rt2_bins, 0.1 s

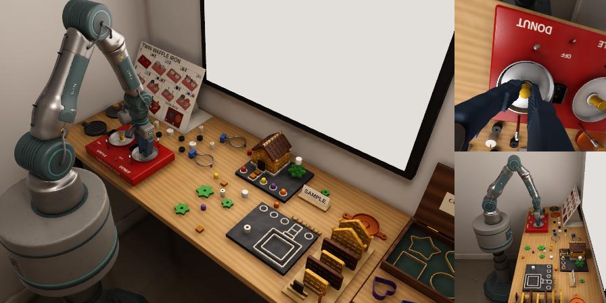R 425 141 68, 0 7 -100, -3 100 7, 17. Base. Camera -215 -1058 1139, 52 57 -63, 74 -67 0

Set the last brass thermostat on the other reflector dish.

0 128 128 128 128 128 128 164 128 128 128
